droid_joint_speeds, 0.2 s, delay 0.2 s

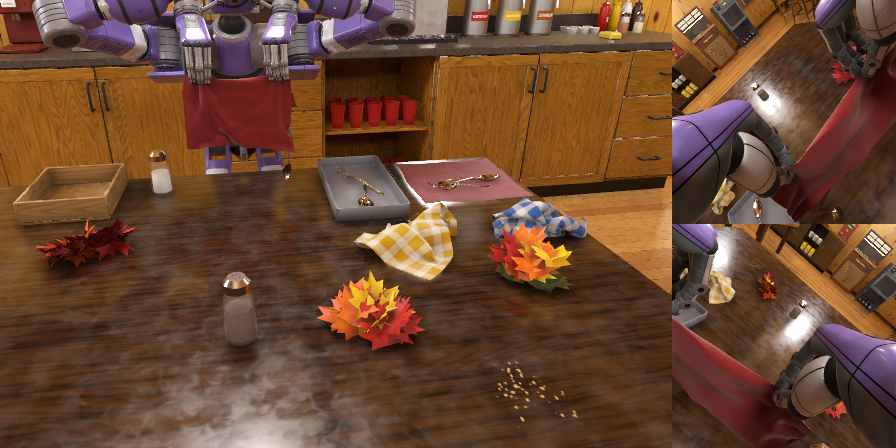R joints 143 41 -71 133 85 -99 82, 414 -67 1033, 0 0 -100, 99 15 0, 0, tips 16 45 122, 19 57 126, 4 53 124, -12 50 122. L joints 149 52 -76 135 90 -88 67, 404 95 1033, 0 0 -100, -95 33 0, 0, tips 15 -45 121, 21 -57 125, 5 -55 124, -13 -54 122. Torso joints 293. Base. Camera 1669 21 1258, -89 15 -44, 17 99 0

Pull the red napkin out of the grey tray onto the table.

[0.00, 0.00, 0.00, 0.00, 0.00, 0.00, 0.00, 1.00, 0.000, 0.000, 0.000, 0.000, 0.000, 0.000, 0.000, 0.000, 0.000, 0.000, 0.000, 0.000, 0.00, 0.00, 0.00, 0.00, 0.00, 0.00, 0.00, 1.00, 0.000, 0.000, 0.000, 0.000, 0.000, 0.000, 0.000, 0.000, 0.000, 0.000, 0.000, 0.000, 0.000, 0.000, 0.000, 0.00]
